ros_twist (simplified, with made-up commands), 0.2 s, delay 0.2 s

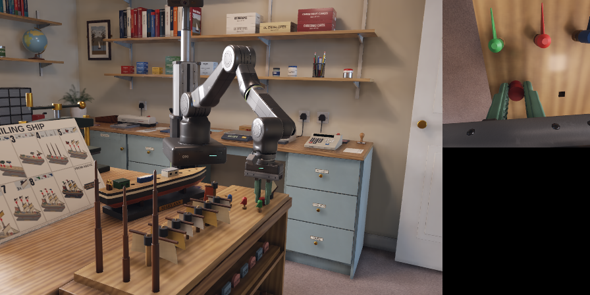R 738 58 36, 0 0 -100, -70 -71 0, 21. Base. Camera 1761 -411 403, -94 30 -18, 30 95 3

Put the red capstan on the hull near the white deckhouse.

twist: {linear: {x: -0.007, y: -0.004, z: 0.062}, angular: {x: 0.00, y: 0.00, z: 0.00}}
gripper: {position: 0.013}
cmd_vel: {linear: {x: 0.000, y: 0.000}, angular: {z: 0.00}}
